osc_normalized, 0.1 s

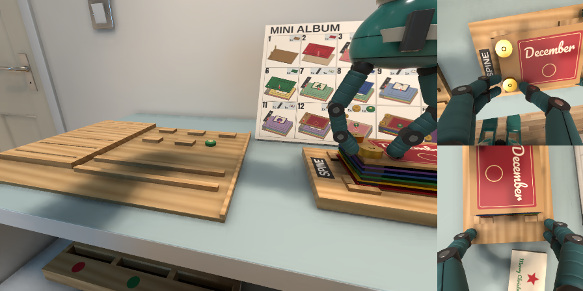R 553 -149 896, -7 37 -93, 97 25 3, 114, tips 0 -66 145, 12 65 147, -12 65 146. L 483 -4 934, 1 -1 -100, 6 -100 2, 29, tips 0 23 145, 12 -22 146, -12 -22 147. Base. Head 30 21. Camera 184 47 1019, 81 47 -36, 50 -87 0

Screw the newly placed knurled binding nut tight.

[0.000, 0.000, 0.000, 0.000, 0.000, 0.000, -0.78, 0.000, 0.000, 0.000, 0.000, 0.000, 0.000, 0.000, 0.000, 0.000, 0.000, 0.000, 0.000, 0.000, 0.000, 0.000, 0.69, 0.000, -0.006, 0.000, 0.000, 0.006, 0.000, 0.000, 0.006, 0.000, 0.000, 0.000, 0.000, 0.000, 0.000]
